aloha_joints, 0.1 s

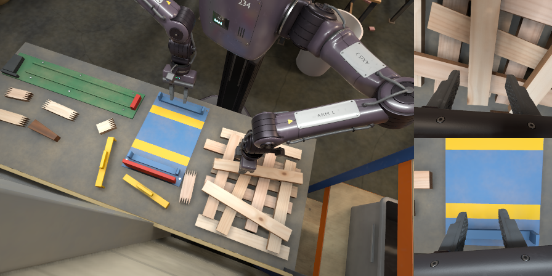R joints 118 23 -121 138 -57 -16 -2, 348 -57 182, 32 12 -94, 37 -93 0, 40. L joints 112 60 -129 118 -68 0 80, 402 277 134, 1 0 -100, 90 43 1, 60. Torso joints 796. Base. Camera 699 261 933, -35 -17 -92, -57 82 6
[1.963, 1.054, -2.254, 2.066, -1.180, 0.003, 1.392, 0.55, 2.068, 0.396, -2.115, 2.410, -1.003, -0.277, -0.040, 0.37, 0.796, 0.000, 0.000, 0.000]

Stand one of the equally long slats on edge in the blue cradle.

[1.864, 1.159, -2.201, 2.062, -1.193, -0.071, 1.298, 0.55, 2.066, 0.394, -2.116, 2.409, -1.002, -0.280, -0.040, 0.37, 0.797, 0.000, 0.000, 0.000]
